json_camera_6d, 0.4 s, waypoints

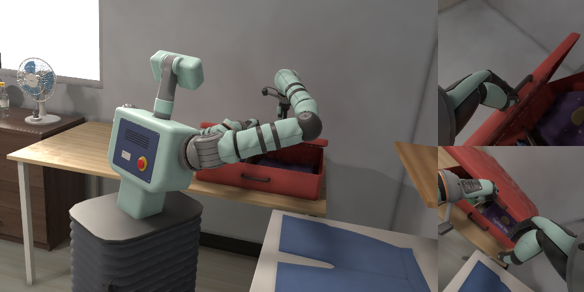R 240 -78 1583, -13 98 14, 29 -10 95, 35, tips 13 15 104, 18 63 105, 3 63 106. L 169 -56 1755, 41 49 77, -49 83 -27, 0, tips 14 -37 104, 16 -44 105, 4 -39 102. Base. Camera 748, 8 -95 -31
{"right": {"position": [0.240, -0.078, 1.583], "rotation": [-0.949, -0.168, 0.267, 0.285, -0.098, 0.953], "gripper": 0.035, "thumb": [0.013, 0.015, 0.104], "index": [0.018, 0.063, 0.105], "middle": [0.003, 0.063, 0.106]}, "left": {"position": [0.169, -0.056, 1.755], "rotation": [0.770, 0.261, -0.582, -0.486, 0.831, -0.271], "gripper": 0.000, "thumb": [0.014, -0.037, 0.104], "index": [0.016, -0.044, 0.105], "middle": [0.004, -0.039, 0.102]}, "base": [0.000, 0.000, 0.000]}

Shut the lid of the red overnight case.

{"right": {"position": [0.240, -0.078, 1.582], "rotation": [-0.949, -0.167, 0.266, 0.285, -0.096, 0.954], "gripper": 0.034, "thumb": [0.013, 0.016, 0.104], "index": [0.018, 0.063, 0.105], "middle": [0.003, 0.062, 0.105]}, "left": {"position": [0.163, -0.017, 1.755], "rotation": [0.773, 0.252, -0.583, -0.479, 0.833, -0.275], "gripper": 0.000, "thumb": [0.016, -0.054, 0.096], "index": [0.016, -0.031, 0.099], "middle": [0.003, -0.039, 0.102]}, "base": [0.001, 0.000, 0.000]}
